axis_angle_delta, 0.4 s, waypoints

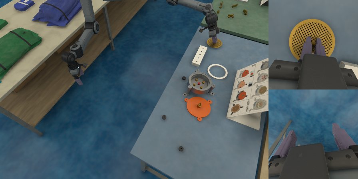R 483 -326 30, 9 10 -99, -99 -9 -9, 94. L 152 765 30, 19 41 -89, 90 -43 0, 13. Base. Camera 1257 115 1041, -54 -3 -84, 2 100 -5

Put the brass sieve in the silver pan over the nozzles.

right position: 0.0 0.1 0.0
left position: 5.0 -2.6 5.5; rotation: -0.18 0.05 -0.98 4.8; gripper: 0.0
base: 0.0 0.0 0.0
